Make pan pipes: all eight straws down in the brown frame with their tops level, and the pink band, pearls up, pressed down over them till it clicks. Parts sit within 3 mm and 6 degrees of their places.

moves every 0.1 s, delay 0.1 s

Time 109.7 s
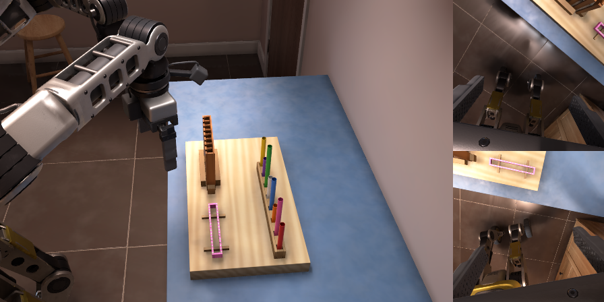C541 R473644412500600500548500413110e437596350 L445661477500600500548500412110e394617527

hold
B501500497
B503500488
B506500477
B509500465
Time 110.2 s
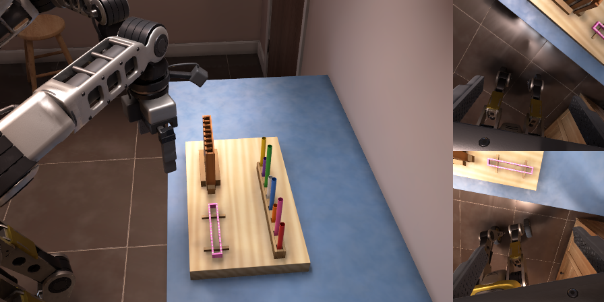C541 R473644410500600500546500411110e436596349 L447661476500600500546500411110e395617526

R500500499 L501500499 B512499455
R500500499 B514499445
B516499437
B518499431
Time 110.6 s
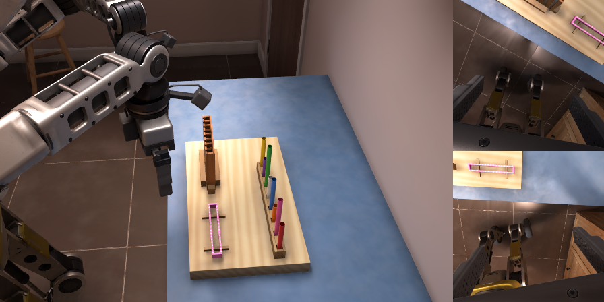C541 R474644395500600500533500406110e430596341 L458661464500600500533500406110e412617522

R500500499 B520499426
B520499423
L500500499 B520499422
B520498422
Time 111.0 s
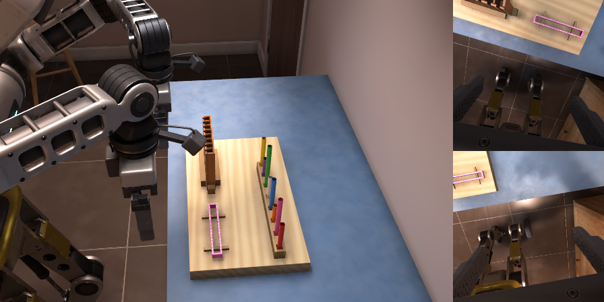C541 R472644373500600500511500401110e417596330 L472661444500600500511500401110e439617511

B520498424
B518499429
B517499435
B515499442
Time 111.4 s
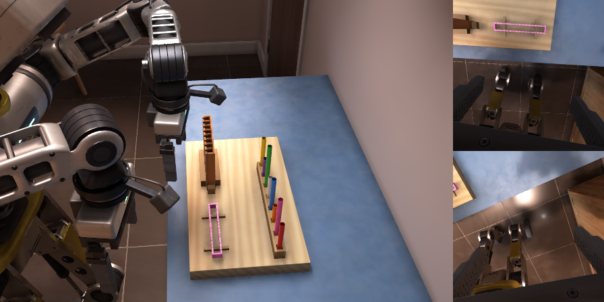C541 R465644352500600500489500401110e401596323 L480661421500600500489500401110e464617494

B513499451
B510500461
R500500501 L500500501 B507500472
R501500502 B504500483
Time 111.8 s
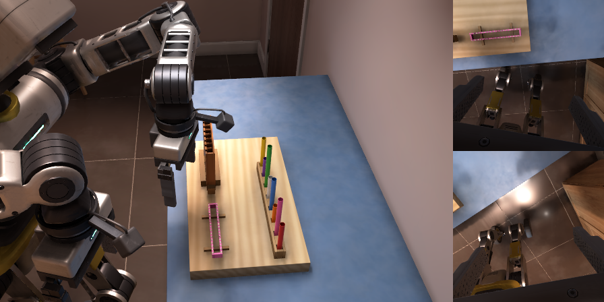C541 R458644340500600500475500403110e390596320 L483661407500600500475500403110e478617479

L500500502
hold
hold
hold
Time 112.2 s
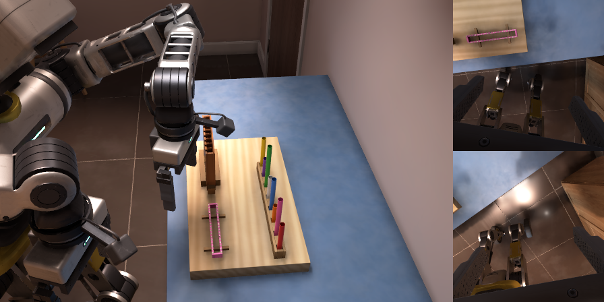C541 R457644339500600500473500404110e388596320 L483661405500600500473500404110e481617476

hold
L503500504500496500460
L507501510500492500460
L512501515500487500460
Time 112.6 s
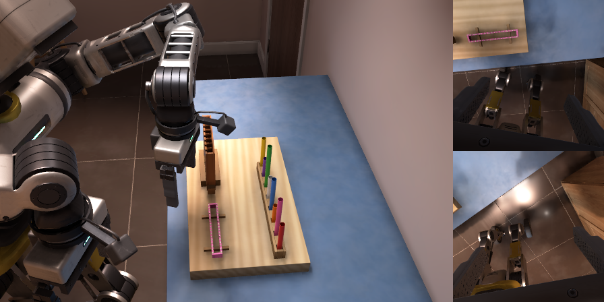C541 R457644339500600500473500404110e388596320 L484661406500600500477500403080e481617477

L515502519500484500466
L516502521500482500500
L517502522500481500500
L517502522500481500500
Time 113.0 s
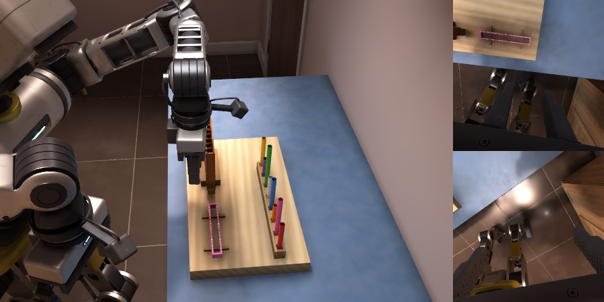C541 R457644339500600500473500404110e388596320 L490662414500600500501500400036e481618484

L517503522500481500500
L517503522500481500500
L517503522500481500500
L517503522501481500500
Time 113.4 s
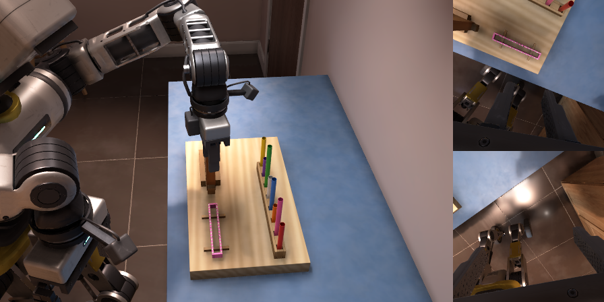C541 R457644339500600500473500404110e388596320 L498663424500600499530500404036e481619493

L517503521501481500500e496499514
L516503521500482500500
L516504522500482500500
L517505522500481500500
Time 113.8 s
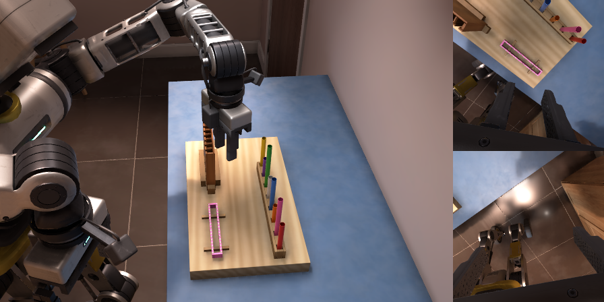C541 R457644339500600500473500404110e388596320 L505665433500600500555500416036e479620499

L517505521500481500500
L517504521500481500500
L516504522500481500500
L516505522500482500500
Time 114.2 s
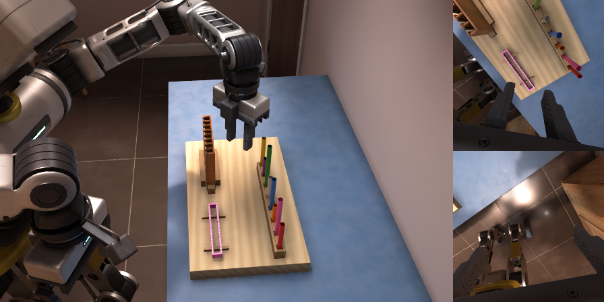C541 R457644339500600500473500404110e388596320 L513667443500600500577500436036e478621505

L516506521501482500500
L517506521501481499500
L517507521500481499500
L516507521500481500500
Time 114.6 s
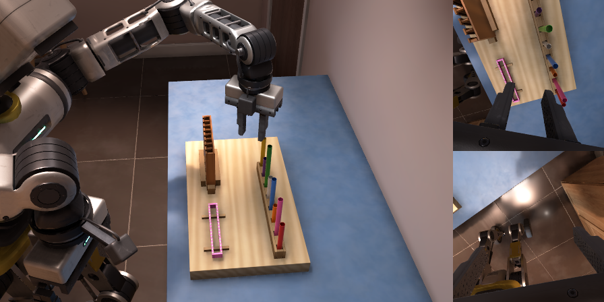C541 R457644339500600500473500404110e388596320 L520669452500600500591500460036e477623509

L516508521500481500500e498501506
L516509520500482500500
L515510520500482500500
L514512518500482500500
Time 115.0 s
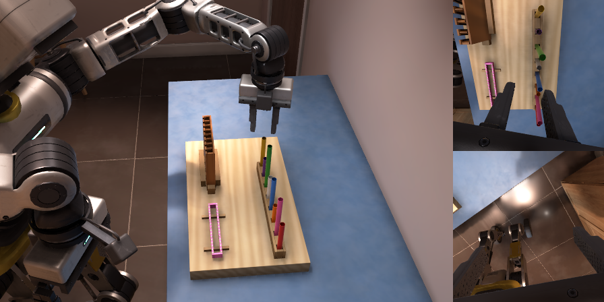C541 R457644339500600500473500404110e388596320 L527673461500600500599500487036e477625512

L512513515500484500500
L509512511500489500500
L505512507500494500500
L502507503
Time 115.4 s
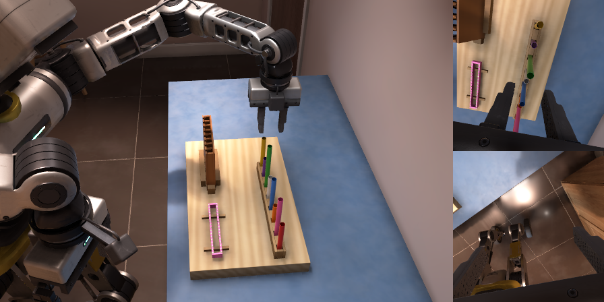C541 R457644339500600500473500404110e388596320 L531678467499600500600501507036e477627513

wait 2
L500500500
hold
L500505500
L500514500
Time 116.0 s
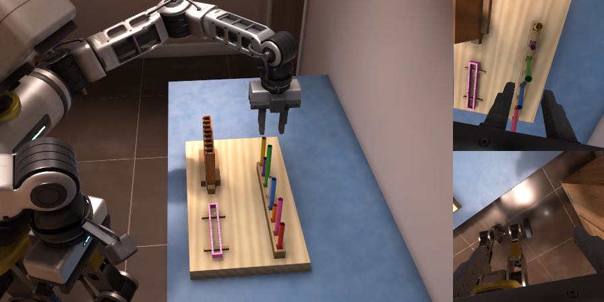C541 R457644339500600500473500404110e388596320 L532680467500600500600500508036e477628514

L500526500
L500538500
L500538500501500499500
L500528500
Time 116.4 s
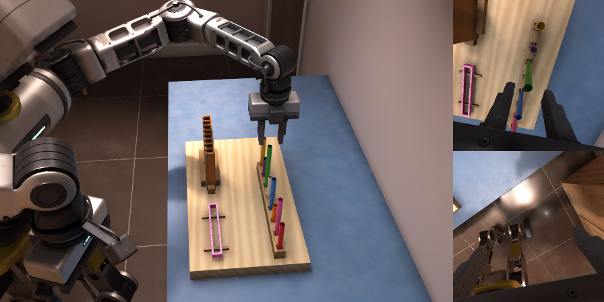C541 R457644339500600500473500404110e388596320 L532690467499600500600501508036e478632515

L500515500
L500506500
L500501500
L500500500
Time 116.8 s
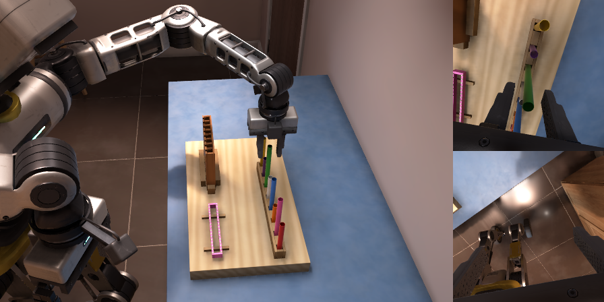C541 R457644339500600500473500404110e388596320 L532698467500600501600500508036e478636515

hold
L500500500499500500475
hold
hold
hold
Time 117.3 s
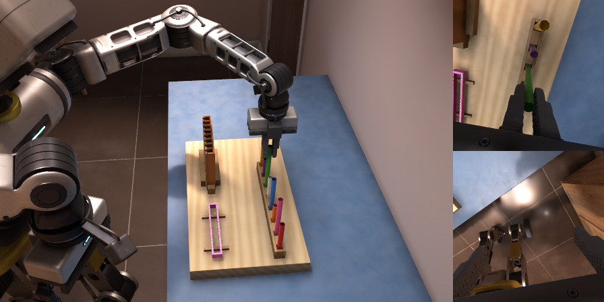C541 R457644339500600500473500404110e388596320 L532698467500600500600500508011e478636515

L500494500
L500485500
L500471500e498485498
L499457500
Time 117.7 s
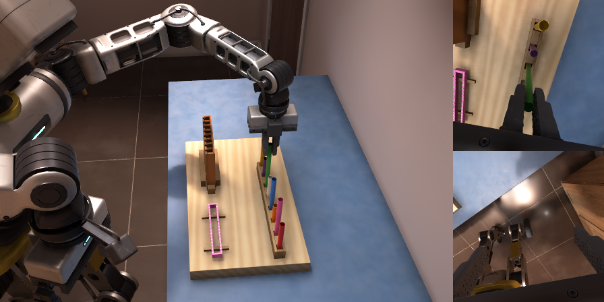C541 R457644339500600500473500404110e388596320 L532695467500600500600500508011e478635515

L492450504
L480453511
L470461521
L467469529
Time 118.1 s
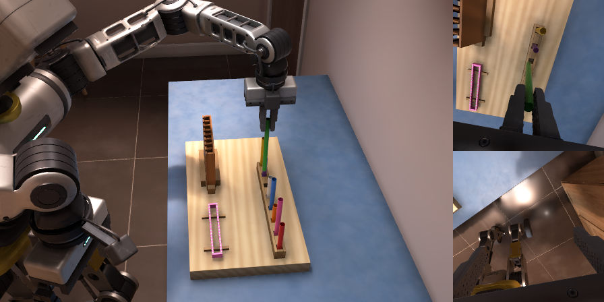C541 R457644339500600500473500404110e388596320 L528676469501600500600499508011e474627518

L466475536
L467480540
L467483542
L467486544
